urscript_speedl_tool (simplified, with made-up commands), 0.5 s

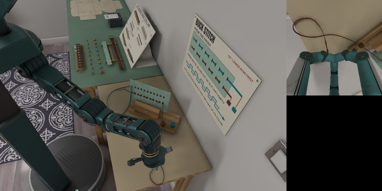R 102 785 380, 31 85 42, 15 -48 87, 0, tips 0 -5 137, 6 4 138, -10 6 137. Base. Camera 889, 3 74 67, 100 -4 0

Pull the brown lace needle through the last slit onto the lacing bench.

speedl(in_tool([0.023, -0.055, 0.111, 0.73, 0.50, -0.58]), a=5)
rq_move(249)
set_thumb([0.000, 0.000, 0.000])
set_index([0.000, 0.000, 0.000])
set_middle([0.000, 0.000, 0.000])
set_base([0.000, 0.000, 0.000])
